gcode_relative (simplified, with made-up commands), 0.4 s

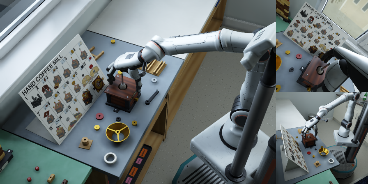R 529 284 119, 2 3 -100, 90 44 4, 113, tips 21 -1 176, 34 133 178, 9 133 178, -14 58 89, -31 55 80. Base. Camera -441 979 1389, 52 -42 -74, -63 -78 -1

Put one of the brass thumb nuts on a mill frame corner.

G91 G1 X0.7 Y-0.4 Z5.2 A0.0 B0.0 C0.0 S112.8
M100 (thumb) -0.1 1.2 0.7
M100 (ring) 0.4 0.0 3.4
M100 (little) -0.1 -0.2 3.9
